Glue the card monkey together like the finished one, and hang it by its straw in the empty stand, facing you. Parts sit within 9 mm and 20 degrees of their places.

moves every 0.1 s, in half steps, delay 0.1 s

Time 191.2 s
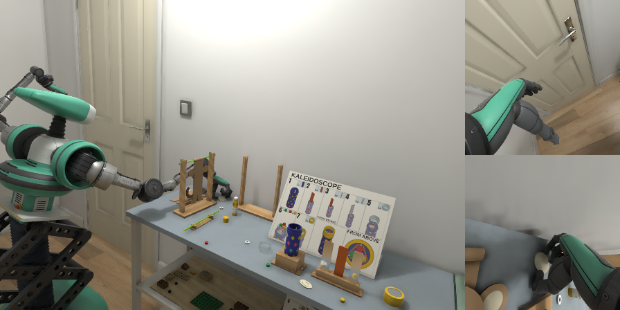C516 R499670628514593465593500536023t517520606i517572608m507544572r490540564l479540557e419637568 L260574695500600499443499418096t515512623i521394624m504394625r487393622l472396602e205585633

Rm500500497r500500497l500500498
Rm500500497l500500498
Rm500500497r500501497l500501498
R500502500
R500502502502504502500m500500497l500501498
R499502504507508503500
R497502507511510504500
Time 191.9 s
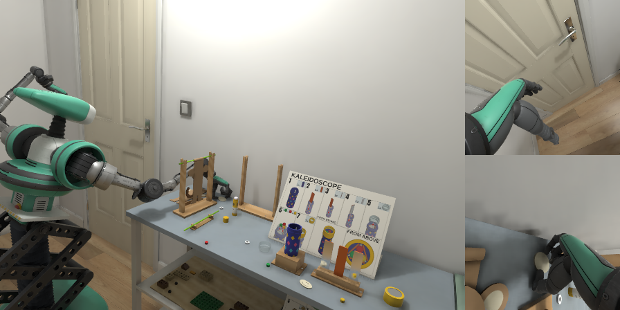C516 R499670628512593466594500534023t517521606i517573607m507544566r491541559l478541553e419637569 L260574695500600499443499418096t515512623i521394624m504394625r487393622l472396602e205585633

R498502509513510504500
R498502509515512505500
R498502509515514505500
R498502509515516505500
R498502509517514503500
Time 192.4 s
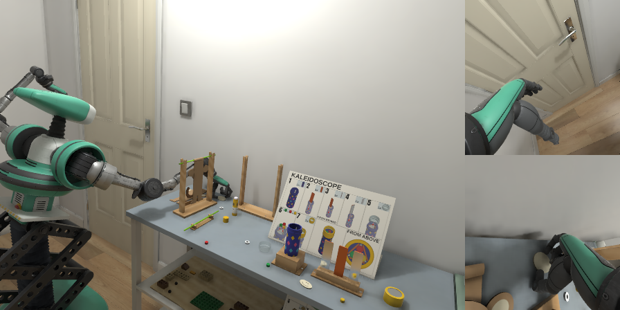C516 R498670630506597477597500524023t516521606i517573607m507544565r491541559l478541553e418637570 L260574695500600499443499418096t515512623i521394624m504394625r487393622l472396602e205585633

R496502509517514503500
R496502509515514503500
R498500509515514503500
R499500506515512501500
R499502506512510500500r499501499
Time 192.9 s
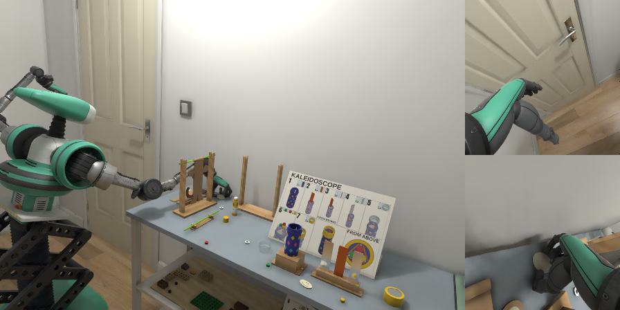C516 R497670633501600491599500512023t517521606i517573607m507544565r491541559l478541553e417638570 L260574695500600499443499418096t515512623i521394624m504394625r487393622l472396602e205585633

R497502505508508500500t500501500i500497500m500500501r499501500l500500501
R498502502504504501500m500500502r500500501
hold
Ri500496499
Rt500502500i501496499
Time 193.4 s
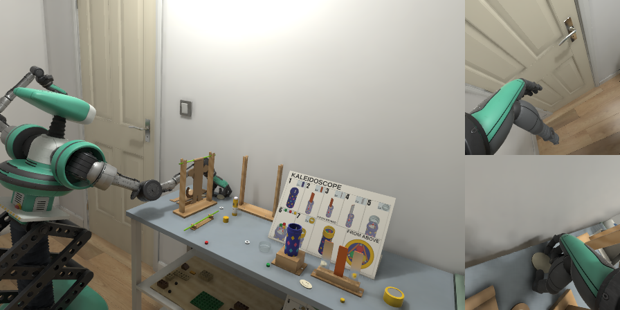C516 R496670634500600496600500507023t516521606i516573608m507544567r490541559l478541553e417639570 L260574695500600499443499418096t515512623i521394624m504394625r487393622l472396602e205585633

Rt500502499m500500499
Rr499501499
hold
R500500500l501500499
R500496500
R500494500
R500492500t500501499i500497499
